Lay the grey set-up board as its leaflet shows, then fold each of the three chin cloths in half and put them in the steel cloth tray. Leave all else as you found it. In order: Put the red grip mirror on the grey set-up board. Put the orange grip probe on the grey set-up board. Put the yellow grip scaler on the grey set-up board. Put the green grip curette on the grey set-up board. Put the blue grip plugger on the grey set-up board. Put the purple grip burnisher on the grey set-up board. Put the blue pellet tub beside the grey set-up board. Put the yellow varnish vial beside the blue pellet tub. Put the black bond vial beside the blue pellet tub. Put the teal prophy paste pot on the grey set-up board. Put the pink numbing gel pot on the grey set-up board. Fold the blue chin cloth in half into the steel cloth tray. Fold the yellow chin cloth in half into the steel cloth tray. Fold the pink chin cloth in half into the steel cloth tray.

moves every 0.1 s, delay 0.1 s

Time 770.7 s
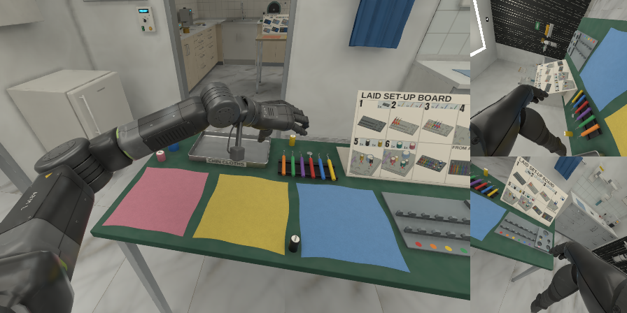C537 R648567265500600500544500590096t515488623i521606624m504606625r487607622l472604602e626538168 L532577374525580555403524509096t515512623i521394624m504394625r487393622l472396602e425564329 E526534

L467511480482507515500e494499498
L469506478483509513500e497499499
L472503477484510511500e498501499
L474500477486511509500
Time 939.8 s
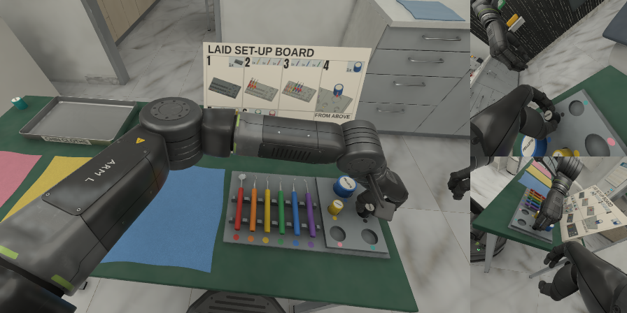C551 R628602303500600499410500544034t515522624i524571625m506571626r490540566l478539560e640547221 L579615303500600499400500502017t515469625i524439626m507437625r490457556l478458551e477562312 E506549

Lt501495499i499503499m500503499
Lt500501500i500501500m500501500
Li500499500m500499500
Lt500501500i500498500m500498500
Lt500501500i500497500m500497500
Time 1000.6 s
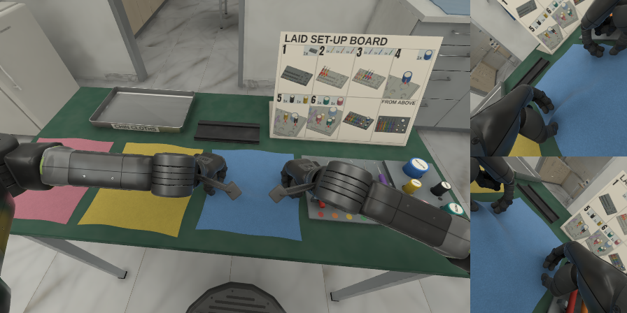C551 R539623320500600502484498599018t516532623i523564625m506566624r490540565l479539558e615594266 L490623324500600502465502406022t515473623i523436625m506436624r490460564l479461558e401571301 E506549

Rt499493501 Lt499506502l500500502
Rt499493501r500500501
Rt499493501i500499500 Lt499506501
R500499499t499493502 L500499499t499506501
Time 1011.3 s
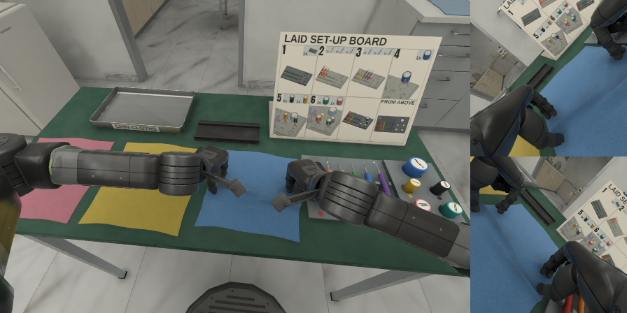C551 R540622320501599511484489598008t516522624i523545624m505545624r490540565l479539559e616594264 L492622331501599511465511407031t518496624i524451625m506449626r490460566l478461560e403572303 E506549

Rt503529488i495487493m499488492r500500497l501500497 Lt497488500m500502499
Rt499496503i502503502m501507505r500500502l500500502 Lt498476498i498505498m499505496r500499498l500500498
Rt499497503i501503501 Lt497491500i500499501m500501500r500500501l501500500
Rt499500503i500505502m501512505 Lt498479498i499504499m499507498r500500499l501500499
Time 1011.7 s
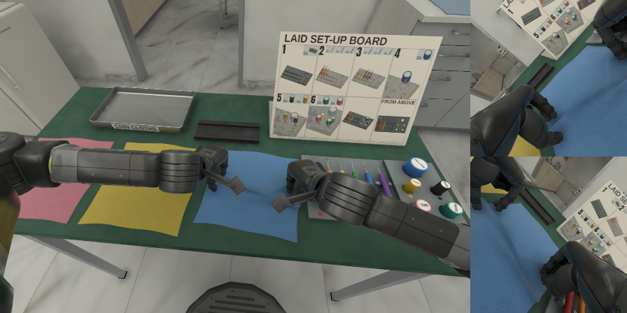C551 R541623321501599512484489598000t517535623i524545624m505540622r490540564l479539558e616594263 L492622331501599511465510407019t517489624i523456623m506454623r490459565l478461559e403571303 E506549

Rt499504501i500501500m501504501 L499503502t498493500i501497501m501498502r500500501l500500501
Rt499505500 Lt499482499i499502499m500501499
Rt499506500m500499500 Lt501472495i497507497m499507496r500500498l500499498
Rt499507499 Lt502459488i496512494m498514491
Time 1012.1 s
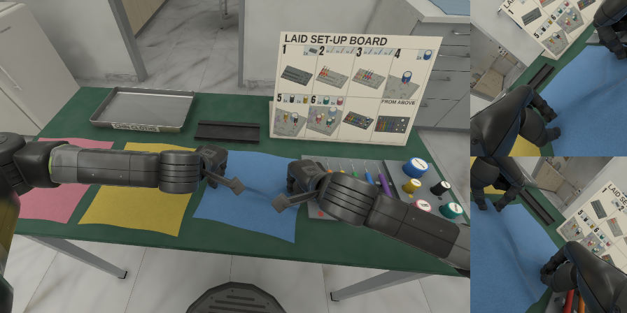C551 R541622320501599512484489598000t516536625i523545624m507547625r490540566l479539559e617594263 L492622331501599511464511407009t516481624i522458623m506456624r490460566l478461559e403571303 E506549

Rt500508499 Lt503467488r500500497
Rt500509499 Li497510494r500500497l501499498
Rt500510499 Lt503468487l501499498
Rt500511498 Lt502468487r500500497l500500498
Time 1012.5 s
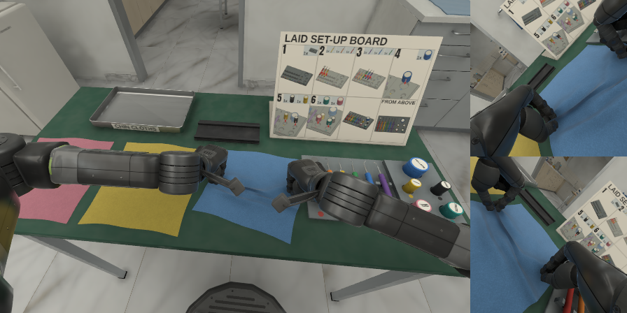C551 R541622320501599511484489598000t515537626i523546624m506547626r490540566l479539559e617594263 L492623332501599512464511407000t517471623i522458623m505459622r490460562l479460556e403571302 E506549

Rt501520492i498494498m499492496r500500499l500500499 Lr500500497l500500498
Rt503535485i496488495m498486492r500500497l500500497 Lt502468487l500500498
Rt505541479i494484492m497483489l501500497 Lr500499497l500499498
Rt505539480r500500497 Ll500499498
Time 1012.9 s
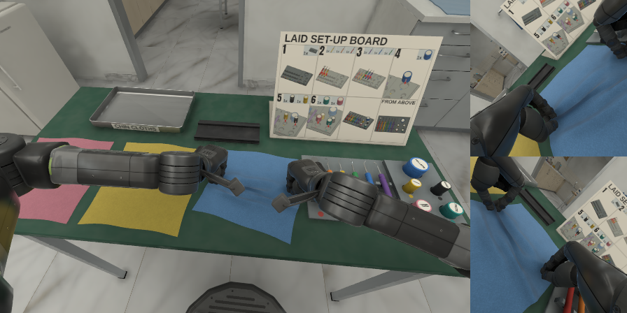C551 R541622320501599511484489598000t515542625i522548625m506546625r490540564l478539557e617594263 L492623332501599512464511407000t517471623i522457623m505459622r491460559l479459553e403571302 E506549

Ri495482491r500500497l501501498
Rl500500498 Lr499499499l500499499
Rr500500498l500500498
Rt503530485i495489495m498490492l500500499 Lr499498499l500500499
R499498499499500500500t501510495i498501499m500503498r500500502l500500502
R499496498498500501500t499490499i500514501m501515500l501498503
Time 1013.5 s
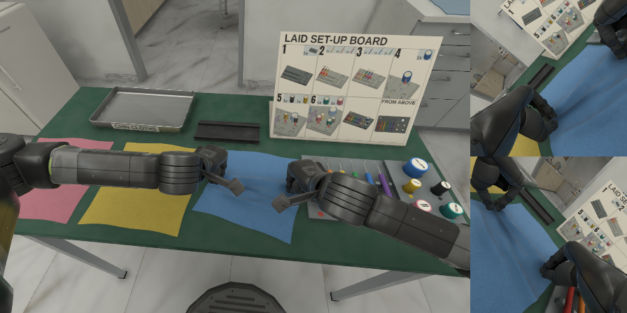C551 R541623320501599511484489598000t516544625i525548625m506546624r490540560l479540554e617594263 L492623332501599512464511407000t517471623i522457623m505459622r490457556l478458551e403571302 E506549

R499493497496500501500t499486500i500515501m501516501r499501505l500499505
R499492496495500500500t499486500i500510500l500500503
R498491495495500500500i499505500m499506501r500500502 L500500500
R498492495495500501500t500497500r500500501
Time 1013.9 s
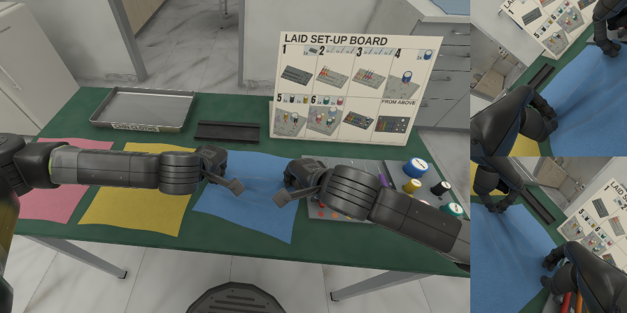C551 R540620319501600506484494599016t515531624i524562626m507563625r490540565l479539559e616593264 L491623332501599512464511407000t517471623i522457623m505459622r490457556l478458551e403571302 E506549

R498492497496500501500
R499494498497500500500i500501500e500494506
hold
R500498499499500500500
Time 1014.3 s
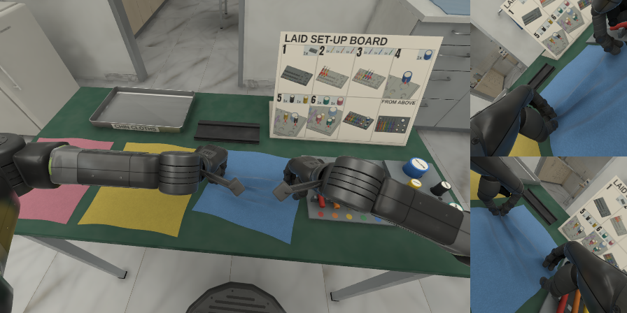C551 R540618317500600501484499599020t515530624i524564626m506564625r490540566l479539559e615592267 L492623332501599512464511407000t517471623i522457623m505459622r490457556l478458551e403571302 E506549

hold
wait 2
Rt500499500i500501500
Rt500493502i500508502m500495497
Rt499480502i497522502m499483482
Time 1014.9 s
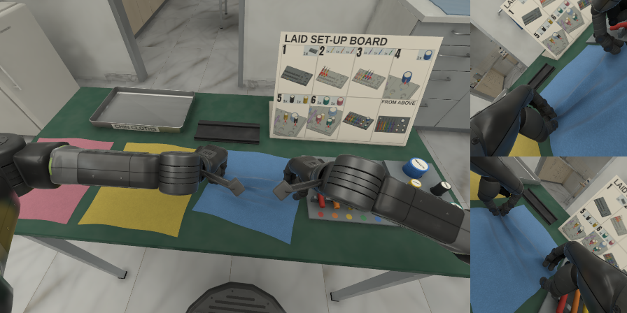C551 R540617317500600500484500599021t515529624i524565626m506564625r490540566l479539559e616591267 L492623332501599512464511407000t517471623i522457623m506459622r490457556l478458551e403571302 E506549

Rt500469501i494532500m499481465
Rt500468498i495530497m500487457
Rt500478496i494518496m501498472
Rt500489497m501500487
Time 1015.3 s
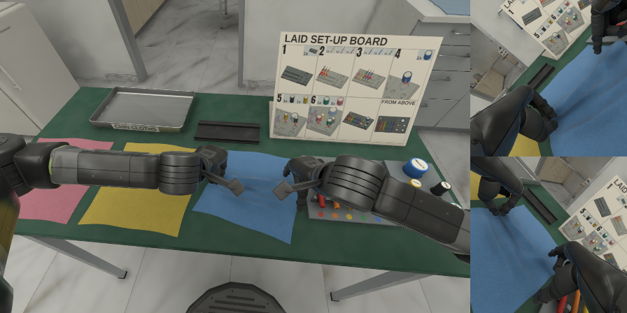C551 R540617317500600500484500599062t515495625i518601626m505543582r490540566l479539559e616591267 L492623332501599512464511407000t517471623i522457623m506459622r490457556l478458551e403571302 E506549

Rm500500496
hold
Rm500500499
hold
Rt500506502i500494502
Rt500512502i500489502
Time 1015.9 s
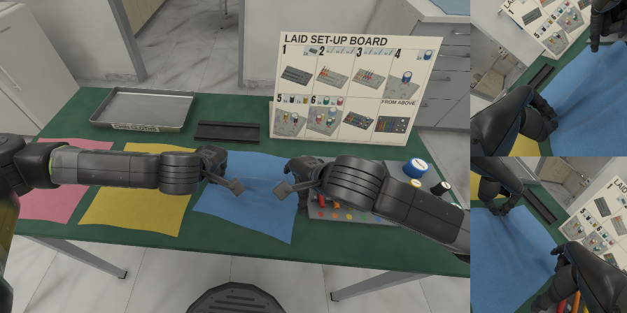C551 R540618317500600500484500599071t515488623i515605624m506544575r490540566l479539559e616591267 L492623332501599512464511407000t517471623i522457623m506459622r490457556l478458551e403571302 E506549

R500500499t500515501i500486501
Rt500511500i500489500
R500500500t500508499i500491499
Rt500504500i500496500
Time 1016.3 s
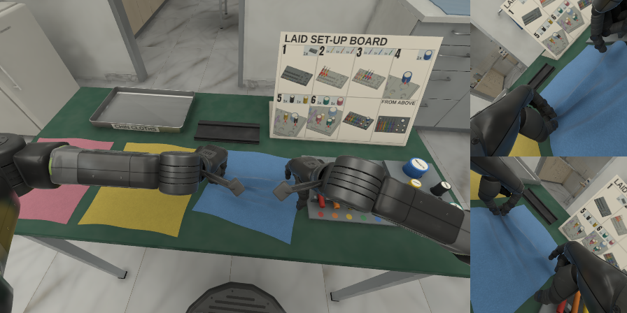C551 R540618317500600500484500599047t515504625i515589626m506544575r490540566l479539559e616591267 L492623332501599512464511407000t517471623i522457623m506459622r490457556l478458551e403571302 E506549

Rt500505500i500496500
Rt500507500i500494500m500500499
Rt500499500i500499500
Rt500502500i500497500
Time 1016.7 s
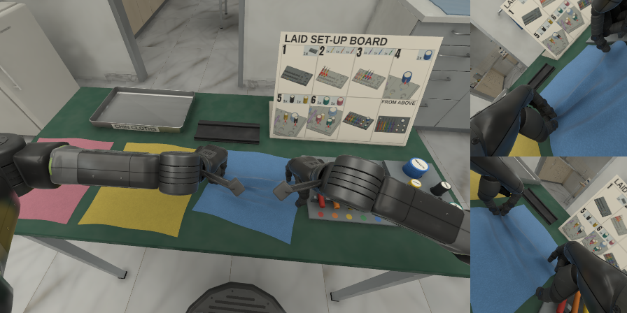C551 R540618317500600500484500599037t515511625i515582625m506544574r490540566l479539559e616591267 L492623332501599512464511407000t517471623i522457623m506459622r490457556l478458551e403571302 E506549

Rt500499500i500502500
R500500499t500501500i500501500m500500501
R500502499
R500503499
R500503500
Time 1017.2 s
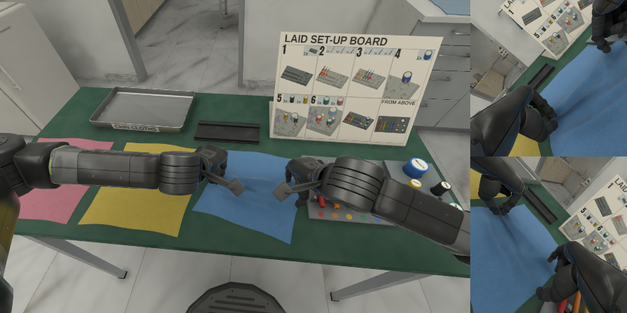C551 R540618317500600500484500599038t515510625i515583626m506544575r490540566l479539559e616592267 L492623332501599512464511407000t517471623i522457623m506459622r490457556l478458551e403571302 E506549

R500502500
R500502500
R500503499
R500503499
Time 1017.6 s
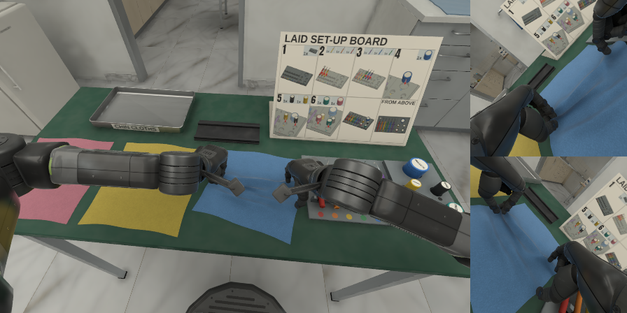C551 R540620317500600500484500599038t515510625i515583626m506544575r490540566l479539559e616592266 L492623332501599512464511407000t517471623i522457623m506459622r490457556l478458551e403571302 E506549

R500503499
R500502500
R500501500
R500500500
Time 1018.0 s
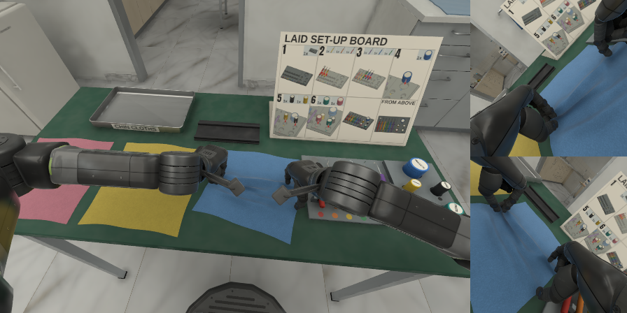C551 R540621317500600500484500599038t515510625i515583626m506544575r490540566l479539559e616593266 L492623332501599512464511407000t517471623i522457623m506459622r490457556l478458551e403571302 E506549

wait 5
R501500500
hold
hold
hold
R499499500
R498498500
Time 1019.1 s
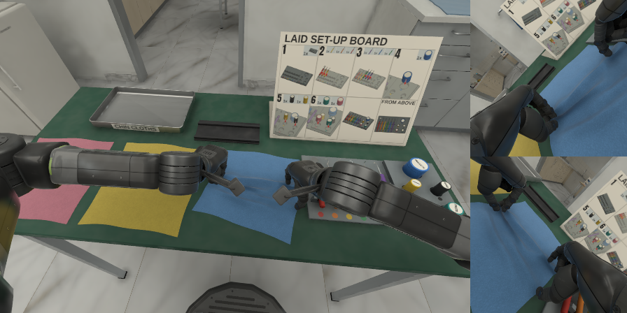C551 R540621317500600500484500599038t515510625i515583626m506544575r490540566l479539559e616593265 L492623332501599512464511407000t517471623i522457623m506459622r490457556l478458551e403571302 E506549

R496498501
R494497502
R494497502
R494497502
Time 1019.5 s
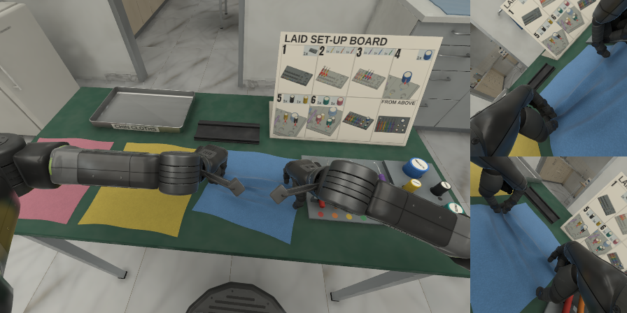C551 R538621317500600500484500599038t515510625i515583626m506544575r490540566l479539559e615593267 L492623332501599512464511407000t517471623i522457623m506459622r490457556l478458551e403571302 E506549

R495499502501500500500
R496500501
R498503500
R499505500
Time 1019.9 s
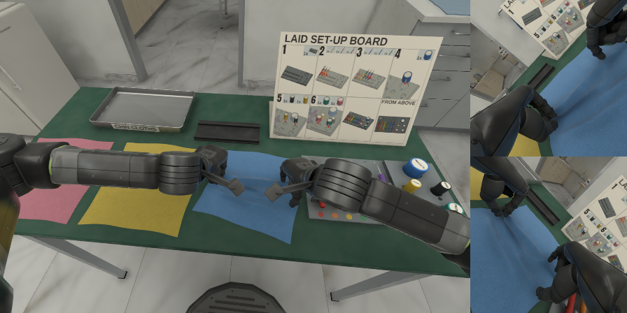C551 R536620318500600501484499599038t515510625i515583626m506544575r490540566l479539559e613594268 L492623332501599512464511407000t517471623i522457623m506459622r490457556l478458551e403571302 E506549

R500506500
R500505500
R500503500
R500501500
